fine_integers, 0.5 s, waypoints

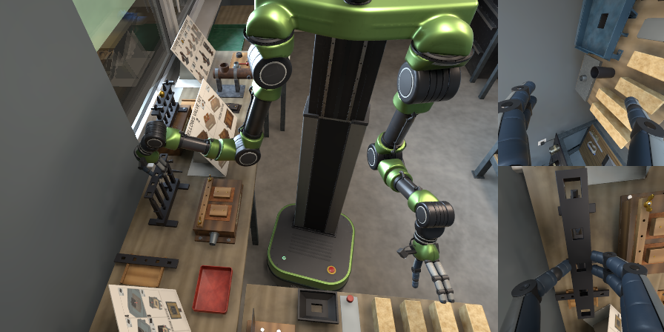R 269 -650 224, -2 3 -100, -17 98 3, 25, tips 0 -22 145, 12 21 147, -12 21 146. L 469 357 225, 78 28 -56, -50 -27 -83, 126, tips 0 75 145, 12 -74 147, -12 -74 147. Base. Camera 915 0 1214, -60 -23 -77, -29 96 -6
26851,-65011,22430,2682,-31159,-420,2520,0,-2172,14470,1152,2065,14651,-1151,2052,14628,46940,35704,22500,-19025,12254,-7337,12610,0,7518,14543,1151,-7405,14655,-1152,-7404,14655,0,0,0

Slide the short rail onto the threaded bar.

26844,-64980,18613,2676,-31171,-369,1058,0,887,13033,1151,-776,13370,-1151,-789,13276,46957,35742,22476,-19038,12251,-7344,12610,0,7519,14542,1152,-7410,14652,-1151,-7410,14652,-22,-1,3
